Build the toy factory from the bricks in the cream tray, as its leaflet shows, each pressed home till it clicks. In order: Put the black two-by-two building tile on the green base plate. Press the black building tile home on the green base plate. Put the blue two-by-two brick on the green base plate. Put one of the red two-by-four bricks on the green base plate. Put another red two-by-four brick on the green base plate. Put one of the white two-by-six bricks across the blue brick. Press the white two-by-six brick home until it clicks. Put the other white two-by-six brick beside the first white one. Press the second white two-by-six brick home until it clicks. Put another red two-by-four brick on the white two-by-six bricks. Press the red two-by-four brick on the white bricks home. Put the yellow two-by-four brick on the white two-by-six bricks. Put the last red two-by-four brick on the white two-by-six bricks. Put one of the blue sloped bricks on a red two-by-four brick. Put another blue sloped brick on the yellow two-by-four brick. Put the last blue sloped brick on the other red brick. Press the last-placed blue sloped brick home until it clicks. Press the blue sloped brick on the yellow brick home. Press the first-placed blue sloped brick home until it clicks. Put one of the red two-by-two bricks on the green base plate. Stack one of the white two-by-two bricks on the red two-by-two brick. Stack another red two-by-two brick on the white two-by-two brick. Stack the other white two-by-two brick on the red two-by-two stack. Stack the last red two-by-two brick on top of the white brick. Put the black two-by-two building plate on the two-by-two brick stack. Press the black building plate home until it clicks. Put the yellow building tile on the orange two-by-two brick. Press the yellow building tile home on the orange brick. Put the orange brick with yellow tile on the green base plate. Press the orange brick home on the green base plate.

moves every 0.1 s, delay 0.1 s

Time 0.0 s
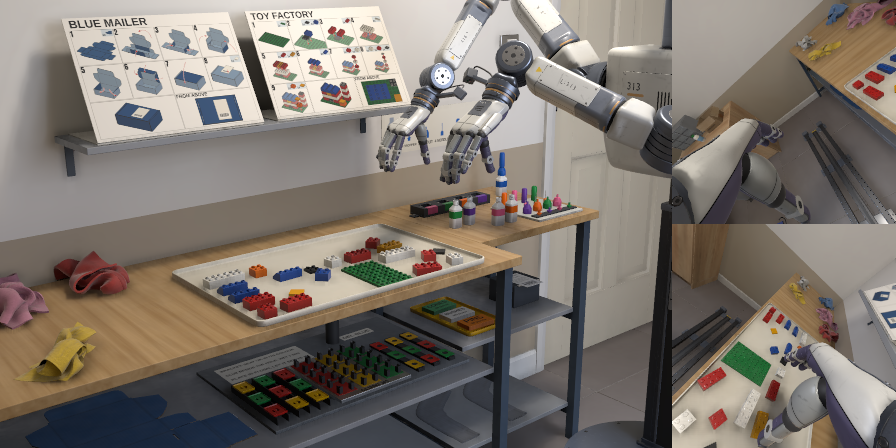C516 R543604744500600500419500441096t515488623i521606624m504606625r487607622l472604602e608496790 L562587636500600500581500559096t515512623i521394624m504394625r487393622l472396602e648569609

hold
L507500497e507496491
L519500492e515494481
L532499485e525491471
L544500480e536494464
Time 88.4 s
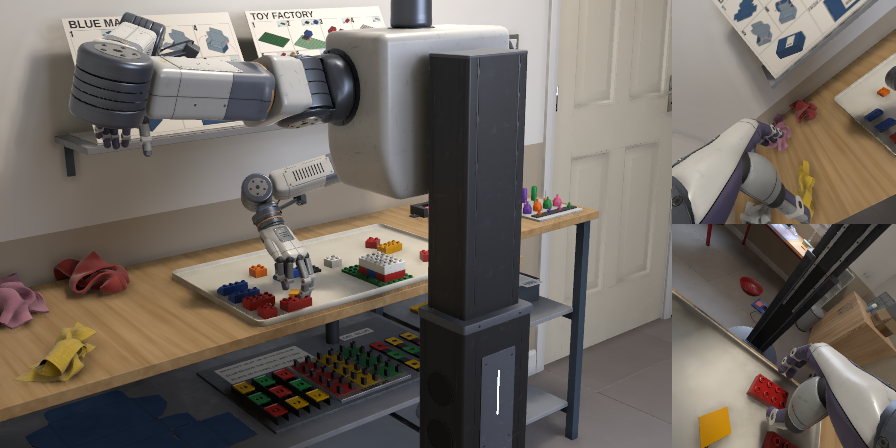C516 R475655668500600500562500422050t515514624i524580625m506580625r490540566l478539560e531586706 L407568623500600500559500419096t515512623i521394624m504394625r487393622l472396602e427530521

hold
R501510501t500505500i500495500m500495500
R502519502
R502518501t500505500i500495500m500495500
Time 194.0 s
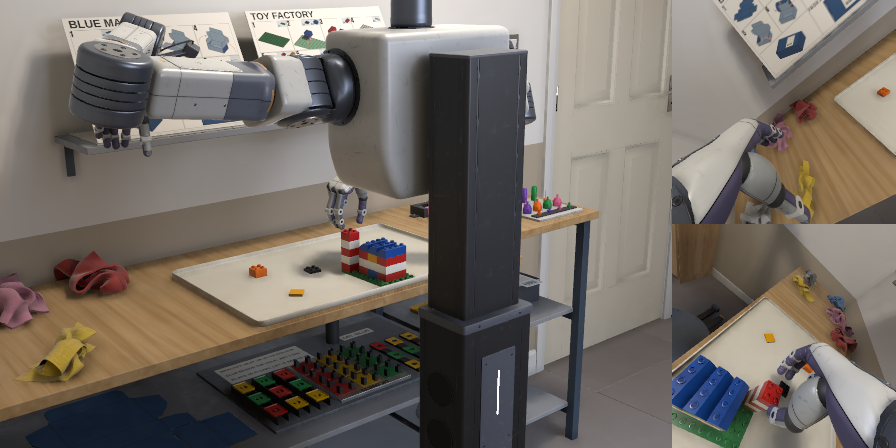C516 R506633724500600500421500439045t515517624i524576626m507576625r490540562l479539558e601568726 L407568623500600500559500419096t515512623i521394624m504394625r487393622l472396602e427530521

Rr500500502
Rr500500502l500500501
Rt500497501i499504501m499496498
Rt500488502i497514502m498482488
Rt500478500i494523500m499470468
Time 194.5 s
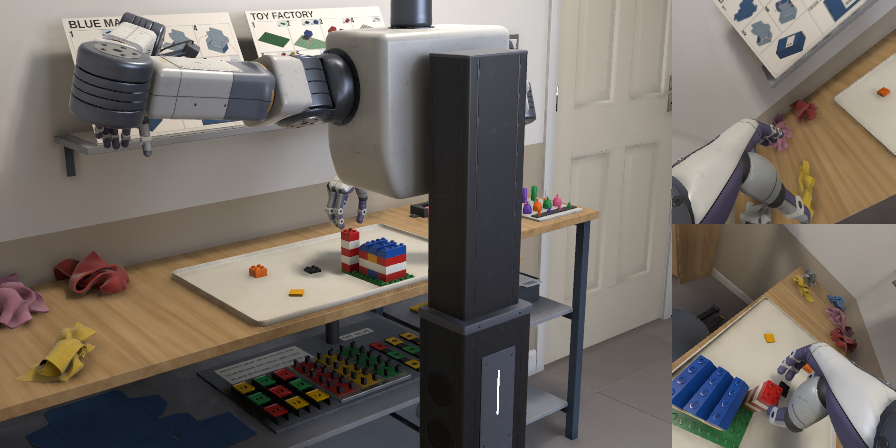C516 R506633724500600500421500439048t515513626i523582627m505569621r490540565l479539560e601568726 L407568623500600500559500419096t515512623i521394624m504394625r487393622l472396602e427530521

Rt500476498i493522497m500475459r500500501
Rt500483497i494514496m501487468
Rm501497485
Rm501498493
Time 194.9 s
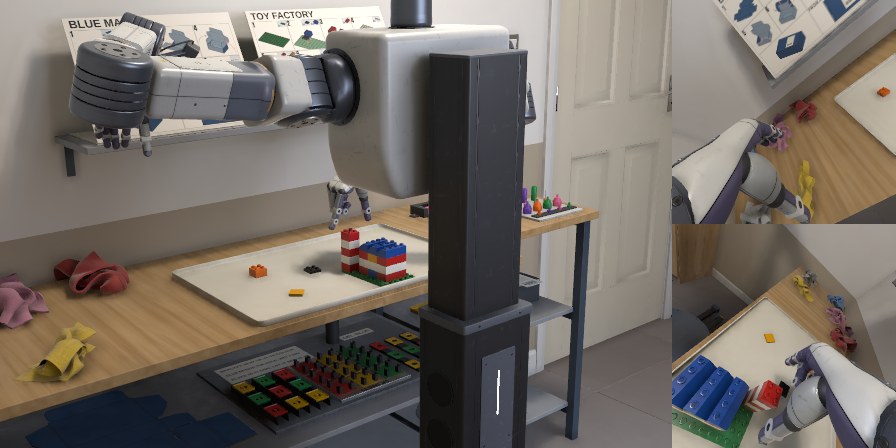C516 R506633724500600500421500439068t515489623i515601625m506543579r490540566l479539560e601568726 L407568623500600500559500419096t515512623i521394624m504394625r487393622l472396602e427530521

Rm500500495
R499499500t500508501i500497500
R491497501500501500500t500516500i500489500m500501498
R480495503t500515498
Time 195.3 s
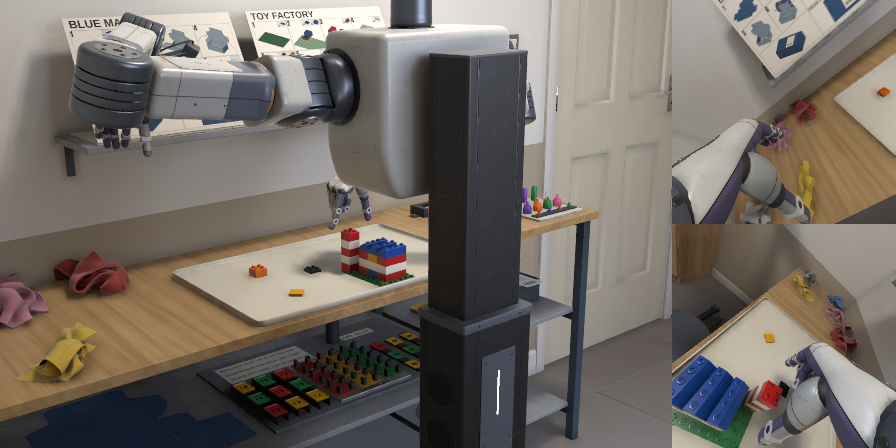C516 R505633724500600500421500439058t515497624i515595627m506543574r490540566l479539560e600568726 L407568623500600500559500419096t515512623i521394624m504394625r487393622l472396602e427530521

R467497505500502500500t500512493i500494498
R457503505500503500500t501512486i500492487e461505506
R458517505500503500500t501510485i501489482
R466531504500504500500t500504491i501490485
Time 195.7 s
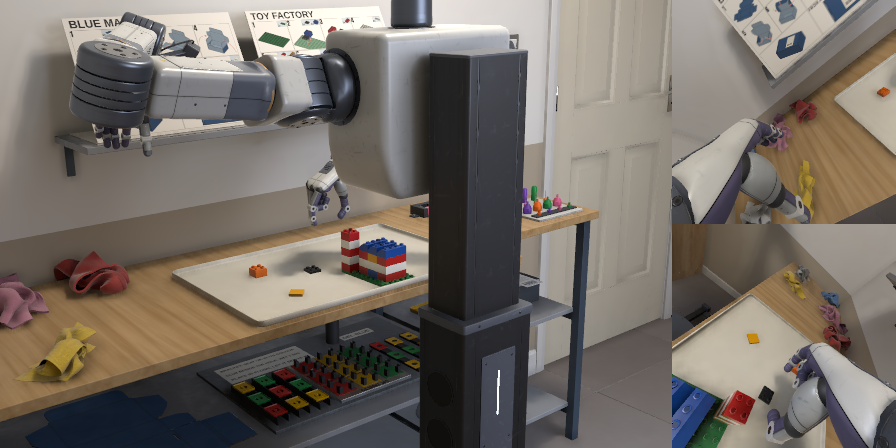C516 R489635727500600500419500442033t516514611i516580614m506544574r490540566l479539560e585571728 L407568623500600500559500419096t515512623i521394624m504394625r487393622l472396602e427530521

R478541502500504500500t500504495i501497493
R488545501501503500500t499501500i499500500
R496541501t500508498i501494498m500500498r500500499l500500498
R498534500t500501500i500498500m500500501r500500501l501500500
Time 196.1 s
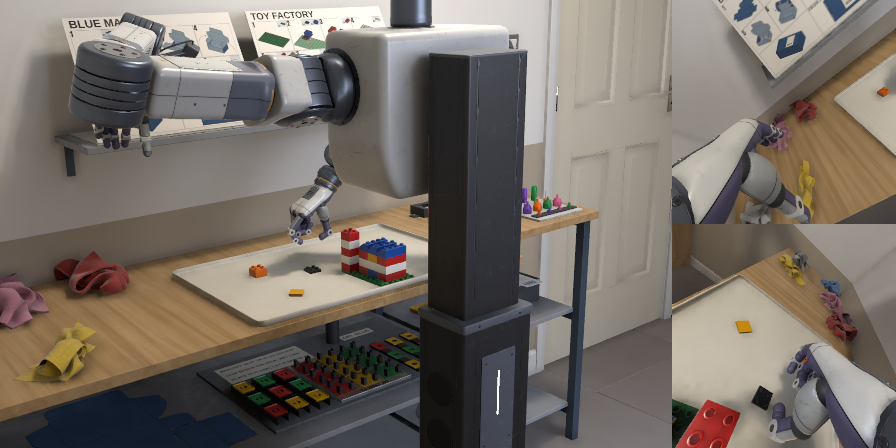C516 R482652727501600500416500445027t516518607i516576608m506544574r490540566l479539559e576580725 L407568623500600500559500419096t515512623i521394624m504394625r487393622l472396602e427530521

R500523500m500500501r500500501e494509496
R500515500t500498500m500500501l500500501e497504498
R500507501i500501500
hold
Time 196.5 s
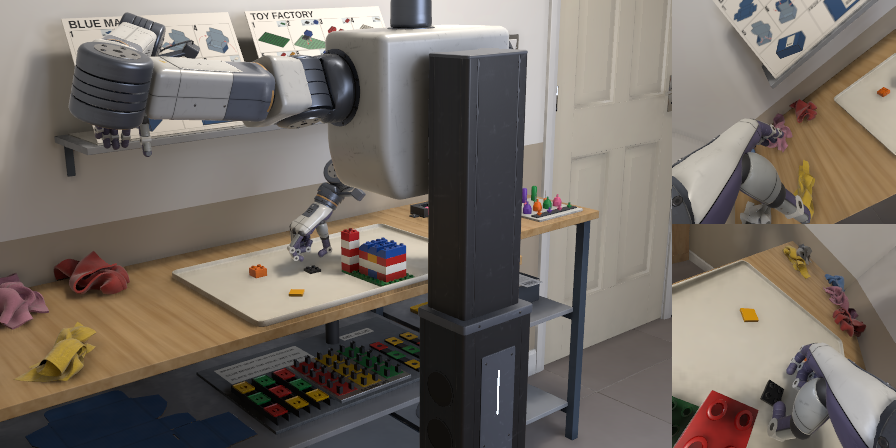C516 R482660728500600500416500445026t516518607i516575608m506544574r490540566l479539560e574583723 L407568623500600500559500419096t515512623i521394624m504394625r487393622l472396602e427530521

hold
R501512500
R501522501
R500520500
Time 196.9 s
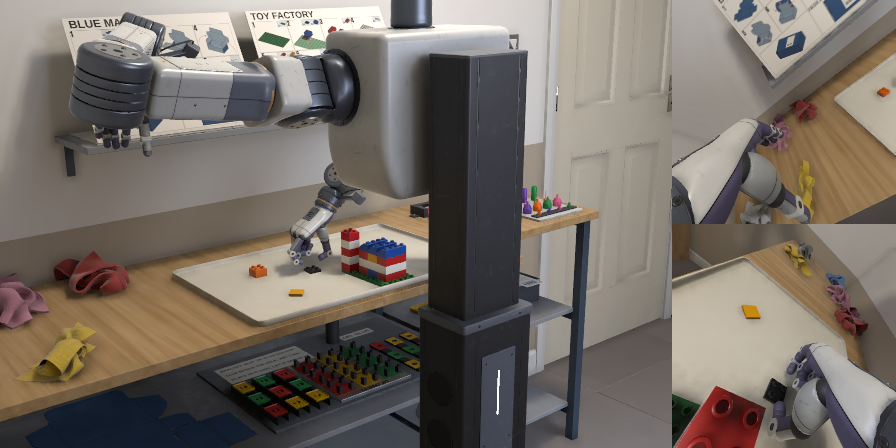C516 R482664728500600500416500445026t516518606i516575608m506544574r490540566l479539560e572585722 L407568623500600500559500419096t515512623i521394624m504394625r487393622l472396602e427530521

R499511500500500501500
R500504500
hold
hold
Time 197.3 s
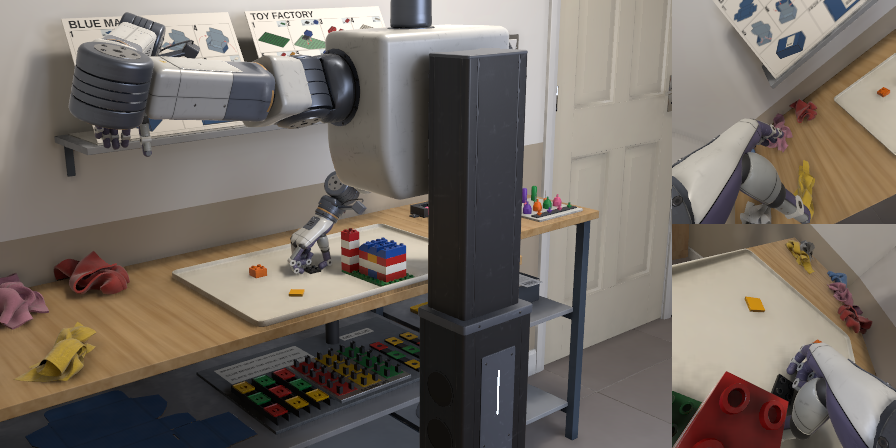C516 R482667728499600500416500445026t516518606i516575607m506544574r490540566l479539560e572587721 L407568623500600500559500419096t515512623i521394624m504394625r487393622l472396602e427530521

hold
Rt501505500i501495500
hold
hold
Ri500495501
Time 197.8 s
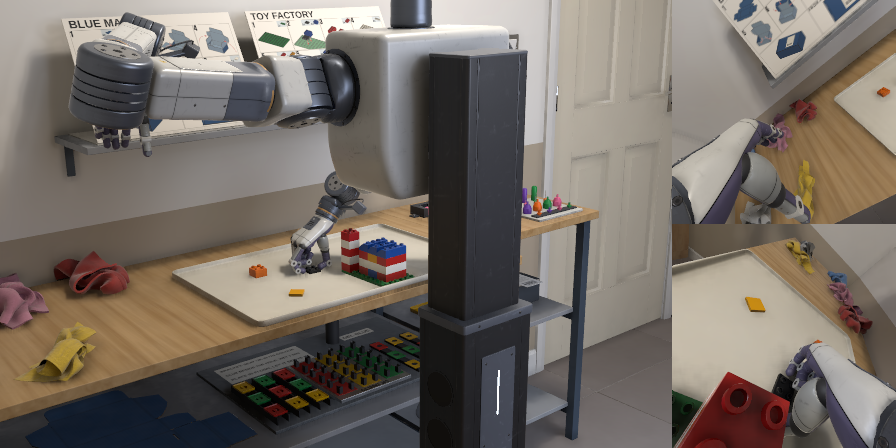C516 R482667728499600500416500445020t517523606i517571607m506544574r490540566l479539560e572587721 L407568623500600500559500419096t515512623i521394624m504394625r487393622l472396602e427530521

hold
Rt500502500i500495500
Rt500503500i500495500
Rt500499500i500499500
Rt500501499i500497499m500500499r500500499l500500499
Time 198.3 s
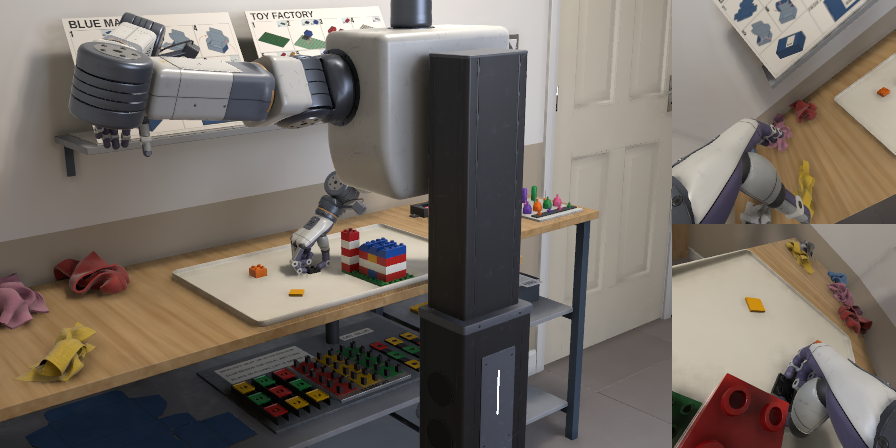C516 R482667728499600500416500445016t517524607i517567608m506544574r490540566l479539560e572587721 L407568623500600500559500419096t515512623i521394624m504394625r487393622l472396602e427530521

Rt500504498i501495497m500500497r500500497l501500497
R500499500t500506498i501494497
R500489500m500500497r500500497l501501497
R500475500m500500497r500500497l501500497
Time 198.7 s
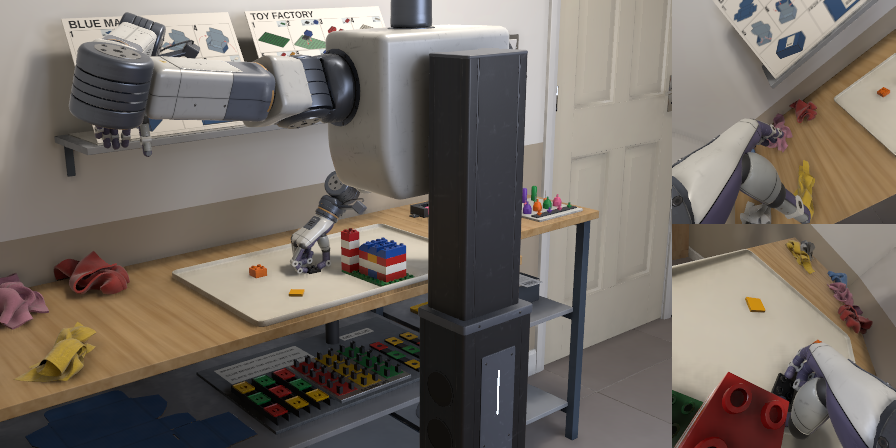C516 R482665728500600500416500445016t517525607i517567607m506544571r490540563l479539557e572586721 L407568623500600500559500419096t515512623i521394624m504394625r487393622l472396602e427530521

R502461500m500500497r500500497l500500498
R504451500500499500500m500500497r500500497l500500498e515474514
R511448499500497500500e518472514
R518451498499496499500m500500497r500500497l500501498e523475510
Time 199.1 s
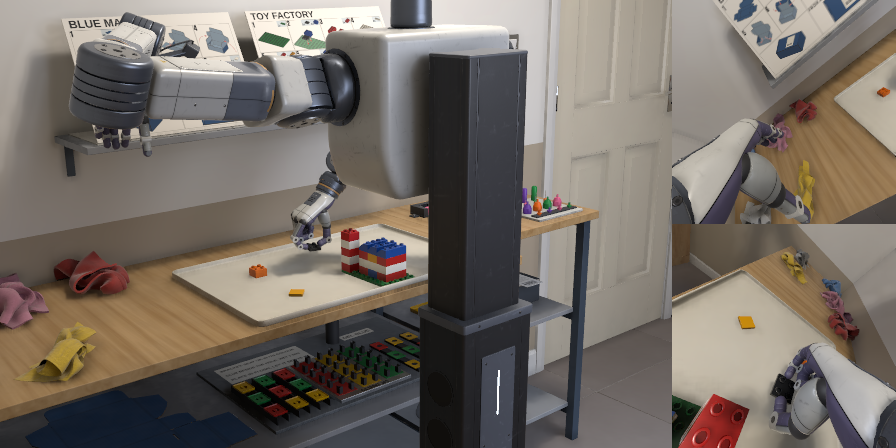C516 R484646727499600501417500444015t517525607i517567607m506544567r491540560l479540554e579576727 L407568623500600500559500419096t515512623i521394624m504394625r487393622l472396602e427530521

R531464496499496499500e532481505
R540479494499496500500i501494498m500500497r499501498l500501498e539485501
R540493494500497500500
R534501496500497500500
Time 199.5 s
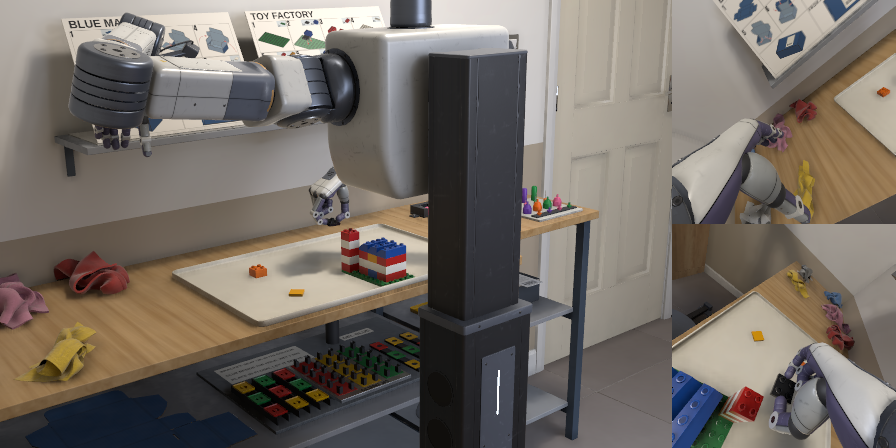C516 R499636725500600501420500440015t517525607i517567608m506544564r490541557l479541552e594569727 L407568623500600500559500419096t515512623i521394624m504394625r487393622l472396602e427530521

R522507498m500501498r500501499l500501499
R511509498499499499500
R503506499
Rr500502499
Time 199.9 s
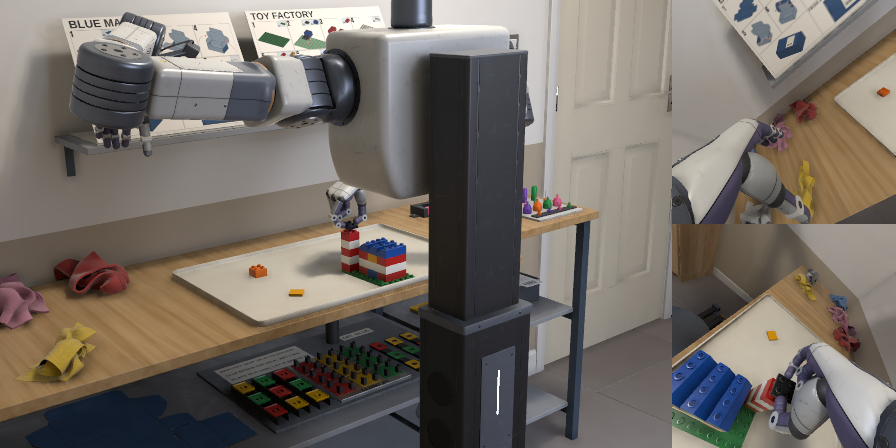C516 R505638724500600500422500438016t517525607i517567608m506545562r490541556l478542551e599569726 L407568623500600500559500419096t515512623i521394624m504394625r487393622l472396602e427530521

hold
hold
R500502500498500497500
R500503501497501495500
R500503501497501496500
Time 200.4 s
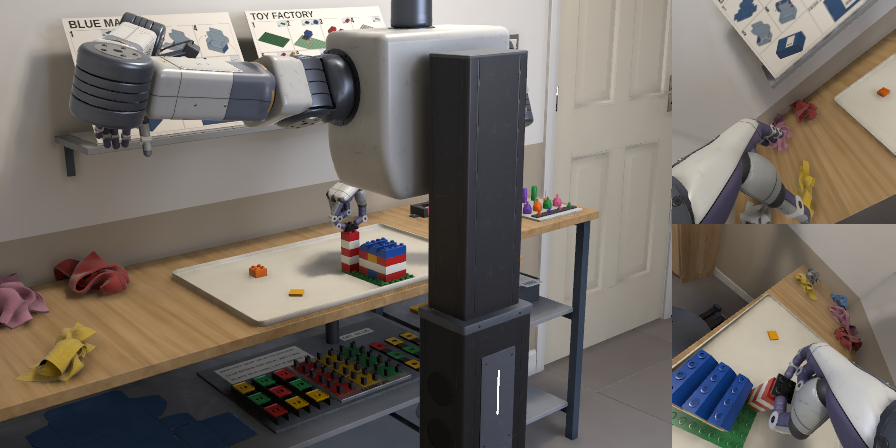C516 R506639724503600498422501438016t517525607i517567608m506545562r490543556l478542551e597570726 L408568623500600500559500419096t515512623i521394624m504394625r487393622l472396602e427530521

R500503501
R501502500
R502501500
hold
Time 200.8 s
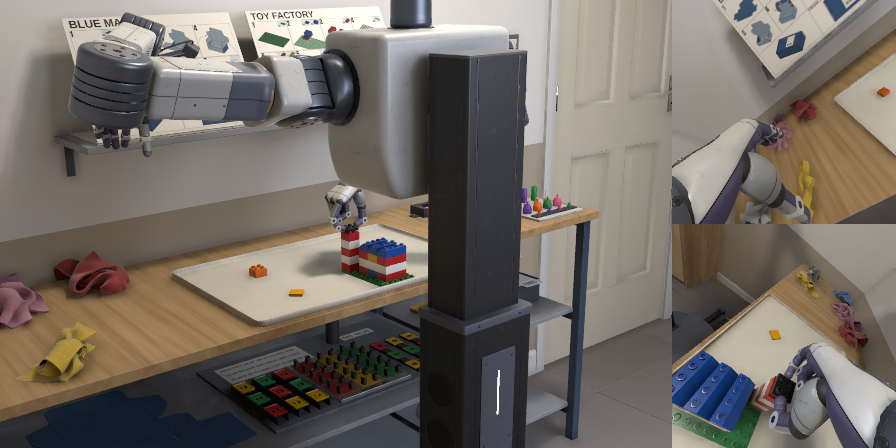C516 R506640724505600496421502439016t517525607i517567608m506545562r490543556l478542551e597570726 L407568623500600500559500419096t515512623i521394624m504394625r487393622l472396602e427530521

R501501501
R500501502
R499501502
hold
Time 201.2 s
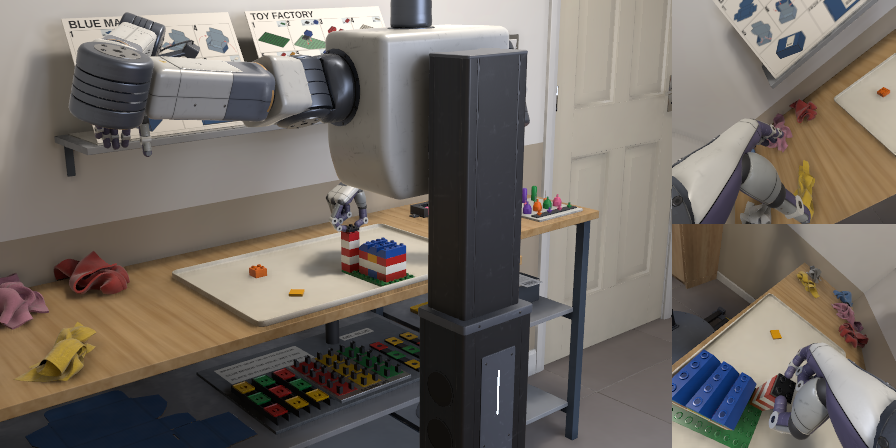C516 R506640725505600496421502439016t517525607i517567608m506545562r490543556l478542551e597570726 L407568623500600500559500419096t515512623i521394624m504394625r487393622l472396602e427530521

R498501500
R499501500
R500501500
hold
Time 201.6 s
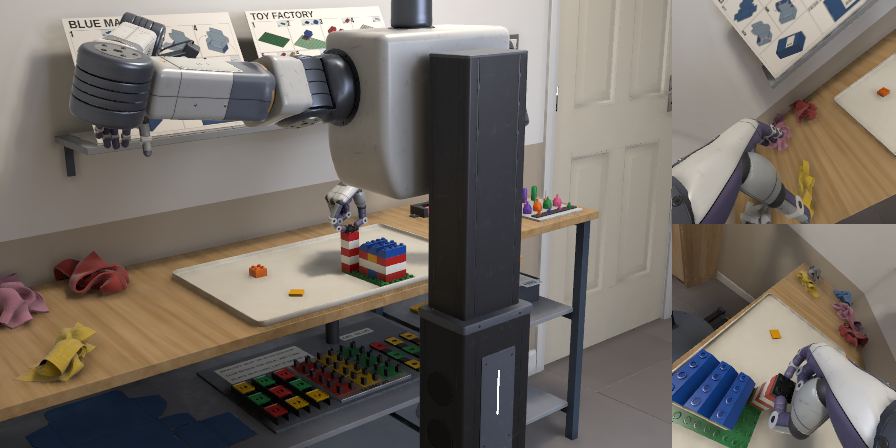C516 R506640725505600496421502439016t517525607i517567608m506545562r490543556l478542551e597570726 L407568623500600500559500419096t515512623i521394624m504394625r487393622l472396602e427530521

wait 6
Rt500502499i500496499
R500500499t500501500i500499500
Rt500498500i500502500
R500498500t500495500i500504500
R500490500500500501500t499491501i499510499m500499502r500499502l500499501
R499481499500500502500t498487509i498518512m500499506r500498504l500499504
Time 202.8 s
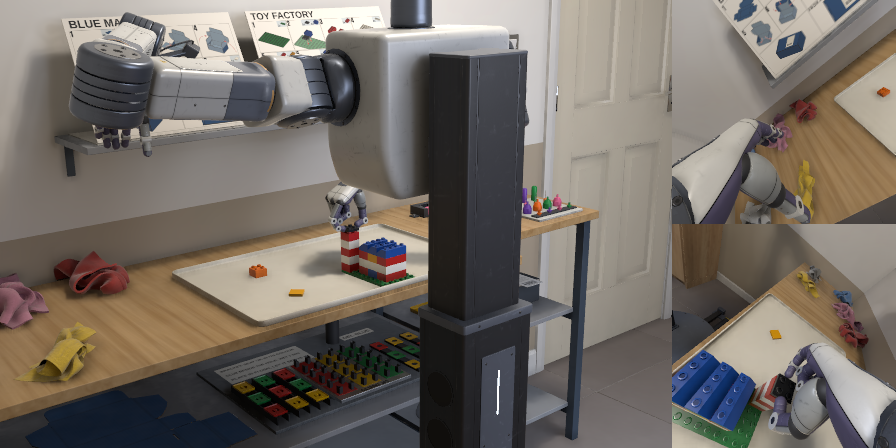C516 R506639724505600496421502439021t517522607i517571608m506545562r490543556l478542551e597570726 L407568623500600500559500419096t515512623i521394624m504394625r487393622l472396602e427530521

R494477495499500505500t499485516i498519518m500500507r500499503l500499503
R489477490497500509500t501487515m500500506r500499506l501499505
R485486487497500509500t500493508m500500506l500500503
R485496487497500508500t501498502r500500504l500500503
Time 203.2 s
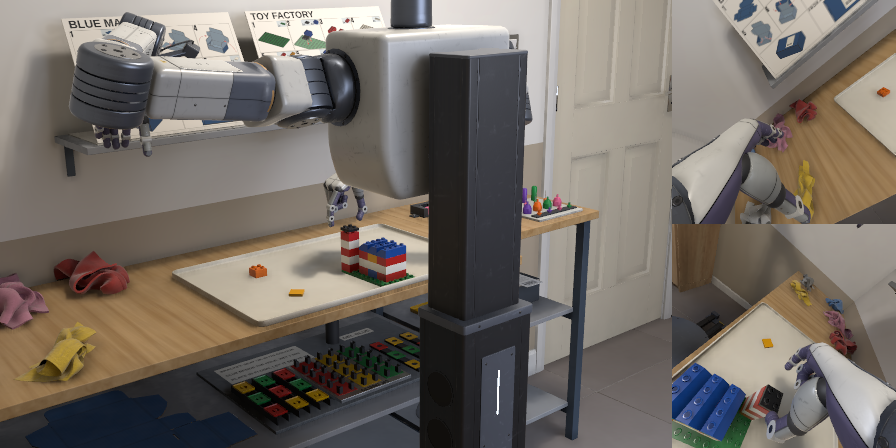C516 R502630722496600494421493439049t516504623i515592625m506544570r490541562l478540556e599569726 L407568623500600500559500419096t515512623i521394624m504394625r487393622l472396602e427530521

R487501490498500506500t500499501m500500503r500500502
R492504494r500500502l500500501
R496505497t498499500l501500501e497500501
R499505499r500499501
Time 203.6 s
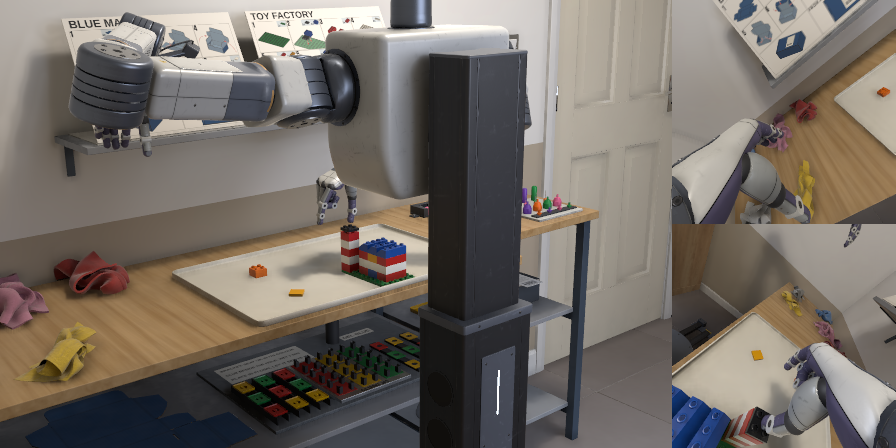C516 R497631718489599492422487439050t516503625i515591626m506544574r490541565l478540558e598571726 L407568623500600500559500419096t515512623i521394624m504394625r487393622l472396602e427530521

R500505500
R501507500l500499501
R501509500
R500511500
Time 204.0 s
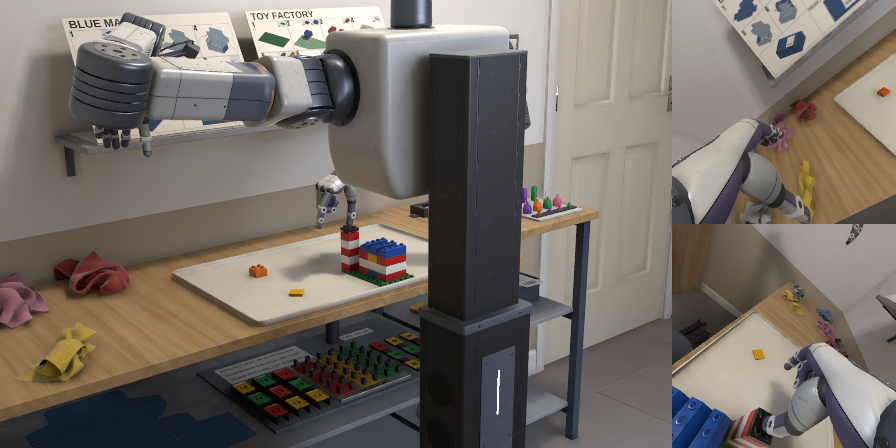C516 R497633718489599492422487439050t515503625i515591626m506544574r490540566l479540559e597572726 L407568623500600500559500419096t515512623i521394624m504394625r487393622l472396602e427530521

R500515500
R501516500
R502517501
R502518501
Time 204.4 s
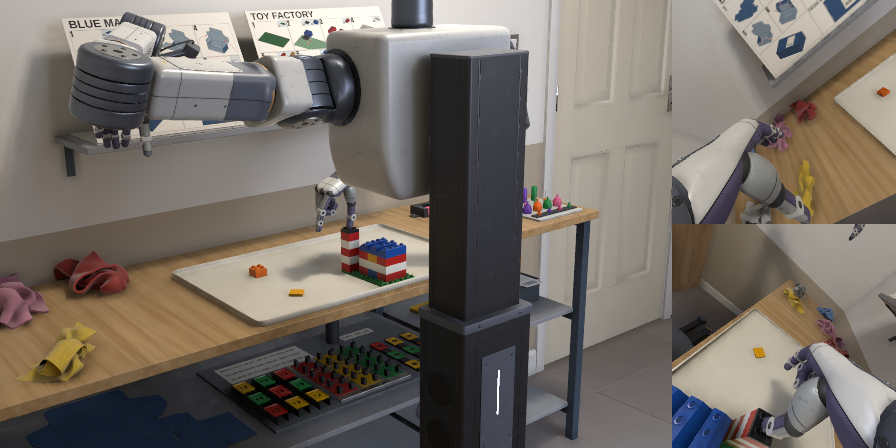C516 R497634717490599494422489439051t515501624i515591626m506544574r490540566l478539559e596572726 L408568622500600500559500419096t515512623i521394624m504394625r487393622l472396602e427530521

hold
R502516501
R502510501
R503503501t499502501
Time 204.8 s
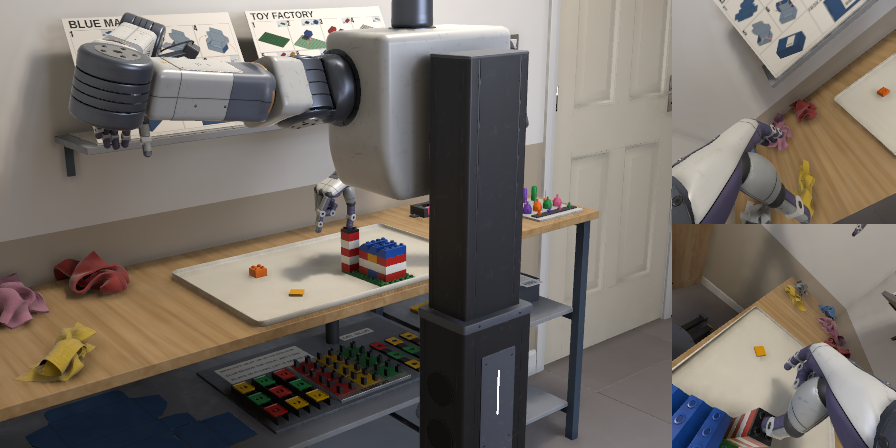C516 R497634718492600495421491439051t516501624i515591626m506544574r490540566l478539559e596572726 L408568622500600500559500419096t515512623i521394624m504394625r487393622l472396602e427530521

R502495501
R501489500497500503500
R500489499
Rt500499500
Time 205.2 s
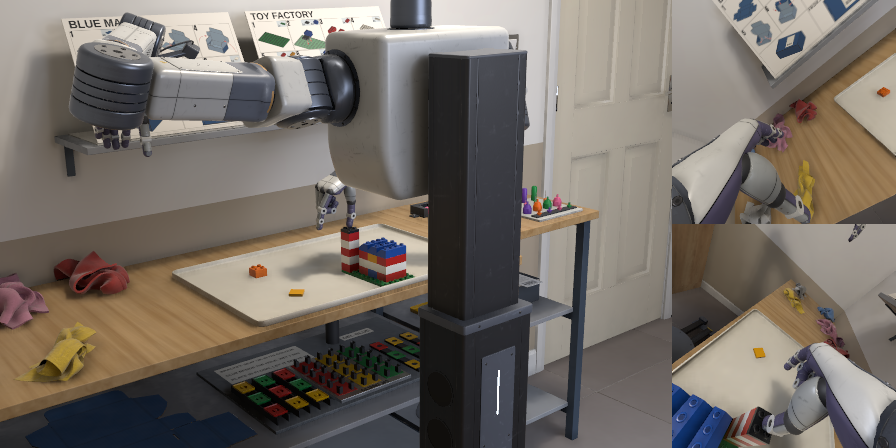C516 R497632718490599492422487439049t515503625i515591626m506544574r490540566l478539559e598571726 L407568624500600500559500419096t515512623i521394624m504394625r487393622l472396602e427530521

hold
hold
hold
hold
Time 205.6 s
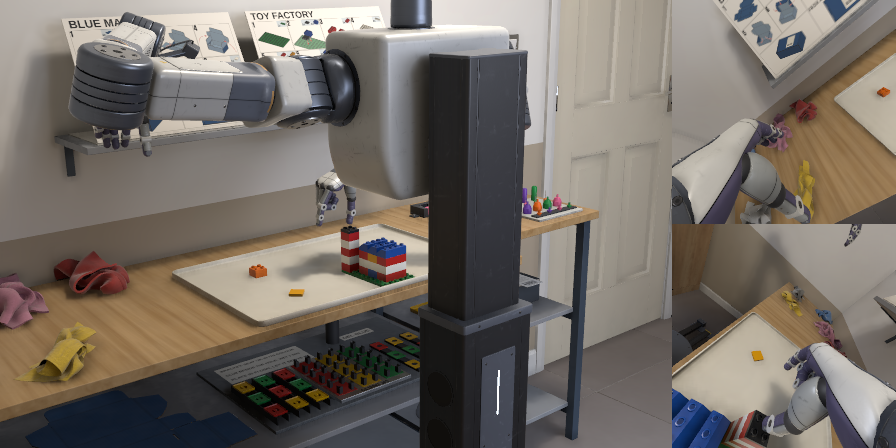C516 R497631718489599492422487439050t515503625i515591626m506544574r490540566l478539559e598571726 L407568623500600500559500419096t515512623i521394624m504394625r487393622l472396602e427530521

R494497491500504500500t500503497i500494493
R486495482501508499500t500508491i500490487e495495503
R479496473502513498500t501512483i501489483
R476499469502516497500t501509485i501492488
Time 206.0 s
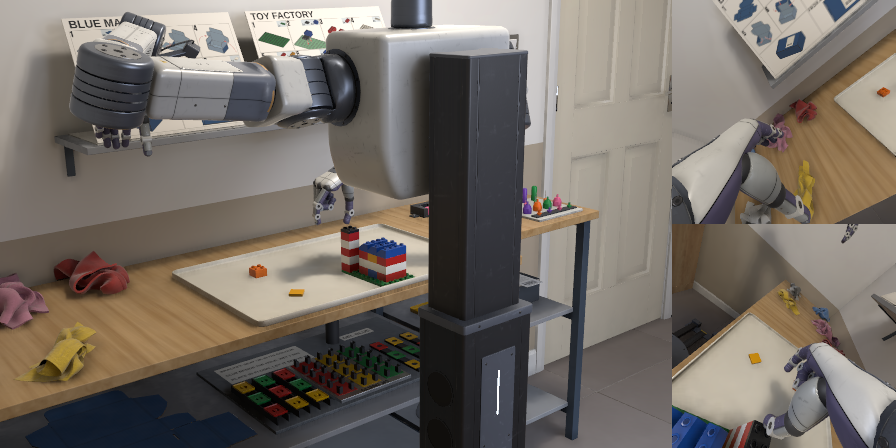C516 R494630713490599494417488446038t515509619i515582616m506544574r490540566l478539559e596570727 L408568623500600500559500419096t515512623i521394624m504394625r487393622l472396602e427530521

R475501467501518497500t500503492i501497495
R476502468501519497500t499500499i500501500
R478507470501519497500t500503499i500498499m500500499
R479514473501520497500t500503498i500499499m500500501
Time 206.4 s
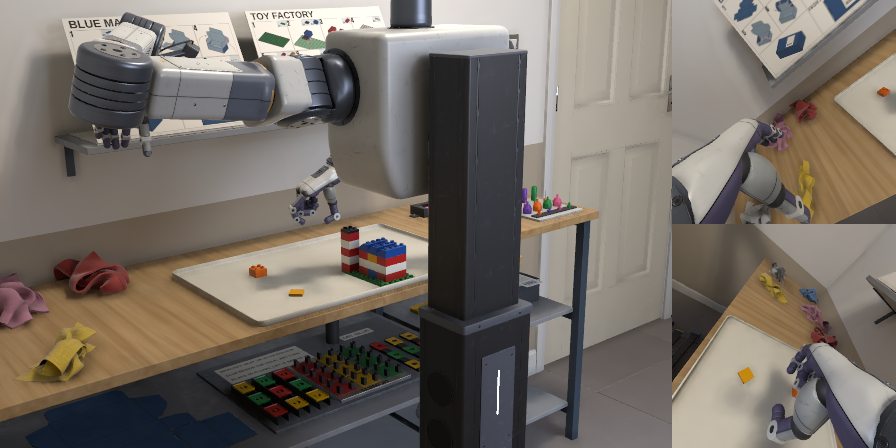C516 R483630700493600498405493469030t516515608i516577608m506544574r490540566l478539559e586574727 L407568623500600500559500419096t515512623i521394624m504394625r487393622l472396602e427530521

R482522477501520497500t500501500i500497499m500499500
R484529482501520498500t500500499i500500501m500500501
R488537487500519498500
R492542491500517497500i500501500
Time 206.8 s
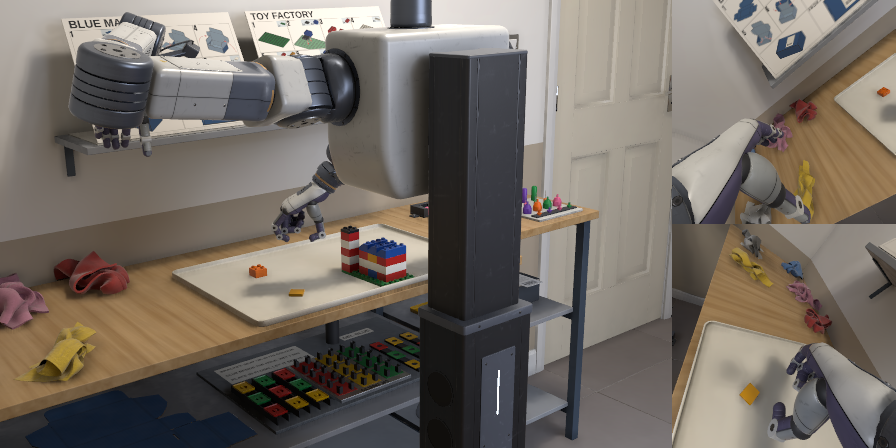C516 R476641691497600500400497497027t516517607i516575608m506543574r490540566l478539559e578588720 L407568623500600500559500419096t515512623i521394624m504394625r487393622l472396602e427530521

R496541495500511498500
R498536498501505499500
R500527500e499509493
R500517499
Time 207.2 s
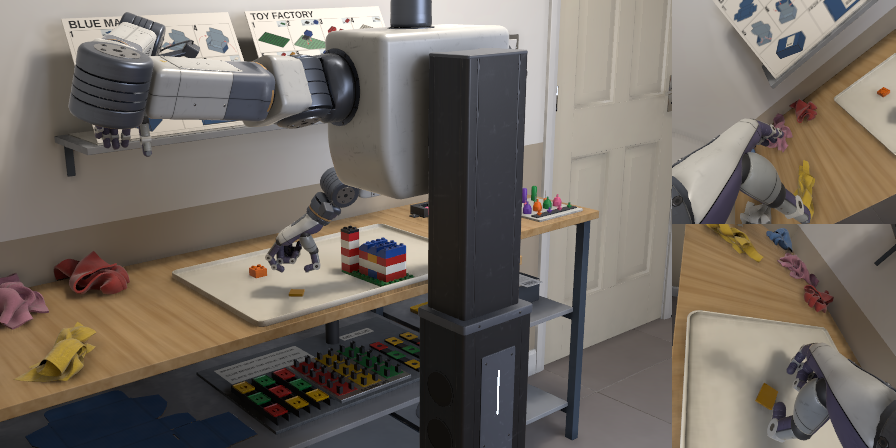C516 R474657689500600500401500511027t516518606i516576607m506544575r490540566l478539559e575596714 L407568623500600500559500419096t515512623i521394624m504394625r487393622l472396602e427530521

R501508500
hold
R500500501
hold
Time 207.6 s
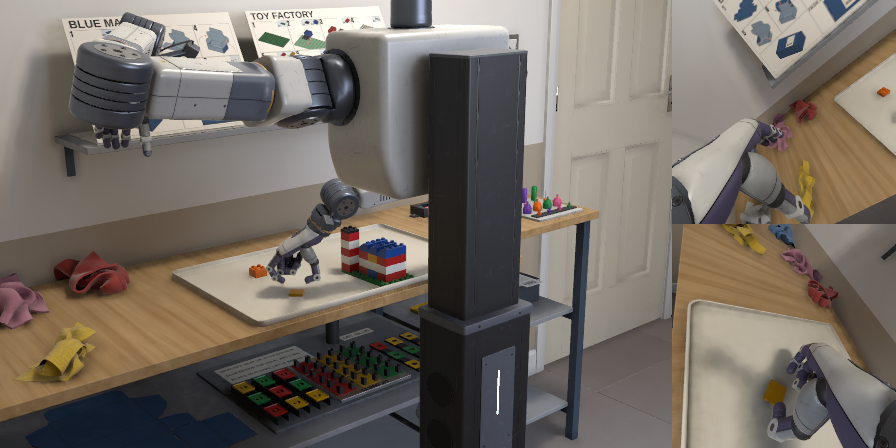C516 R474660689500600501401500510027t516518606i516576607m506544575r490540566l478539559e576597713 L407568623500600500559500419096t515512623i521394624m504394625r487393622l472396602e427530521

R500501501
R500510501
R500519501499501500500
R500518501
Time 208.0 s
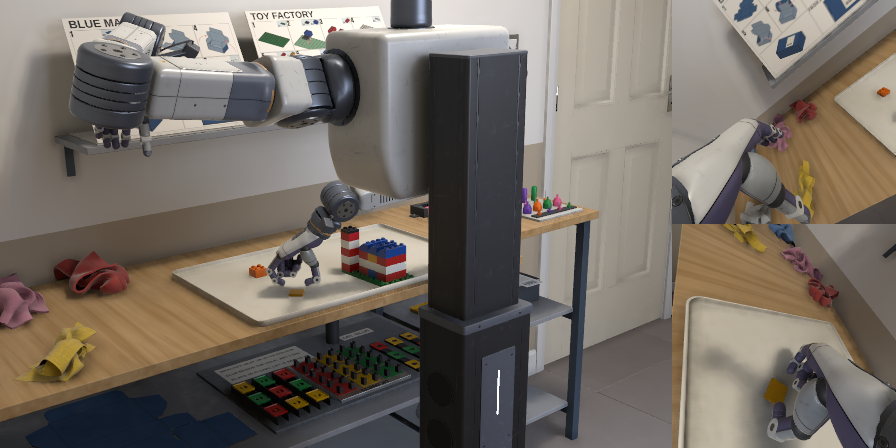C516 R474664689500600500401500511027t516518606i516576607m506544575r490540566l478539559e575598712 L407568623500600500559500419096t515512623i521394624m504394625r487393622l472396602e427530521

R499511500
R499504500
hold
hold
